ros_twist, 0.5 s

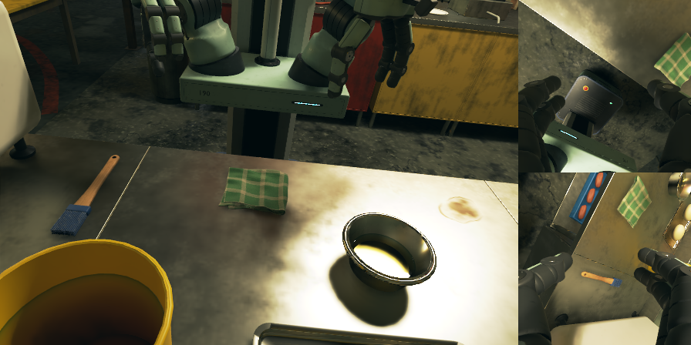R 499 -201 978, 49 29 -82, 71 42 57, 89, tips 0 -56 177, 15 55 178, -15 55 178. L 527 179 987, 0 0 -100, 61 -79 0, 119, tips 0 72 177, 15 -70 178, -15 -70 179. Camera 1142 -2 1210, -80 1 -60, -5 99 9

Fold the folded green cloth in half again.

finished: true
